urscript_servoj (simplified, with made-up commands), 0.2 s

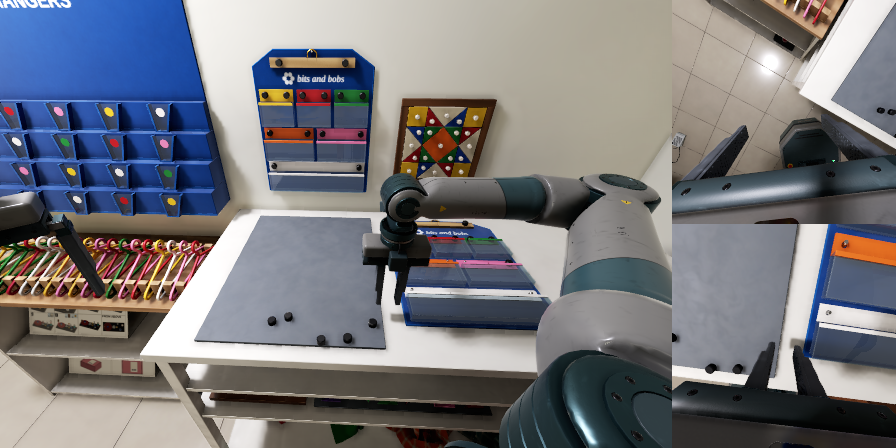R joints 93 78 -91 134 -89 91 93, 408 -395 864, 0 -1 -100, -61 -80 0, 32. L joints 107 33 -90 96 105 -98 64, 608 156 1018, 0 0 -100, 0 -100 0, 128. Torso joints 598. Base. Head -35 33. Camera 127 -53 1344, 69 -48 -55, -57 -82 0
right: servoj([1.6172, 1.3685, -1.5852, 2.3470, -1.5542, 1.5905, 1.6292])
right: rq_move(191)
left: servoj([1.8693, 0.5689, -1.5701, 1.6738, 1.8374, -1.7045, 1.1241])
left: rq_move(0)
set_torso([0.598])
set_base([0.000, 0.000, 0.0000])
set_head([-0.6112, 0.5748])

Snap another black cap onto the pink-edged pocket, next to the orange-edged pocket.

right: servoj([1.6102, 1.1374, -1.5812, 2.3802, -1.5465, 1.5749, 1.8930])
left: servoj([1.8719, 0.5686, -1.5708, 1.6732, 1.8397, -1.7043, 1.1239])
set_base([0.000, 0.000, -0.0002])
set_head([-0.6091, 0.5763])
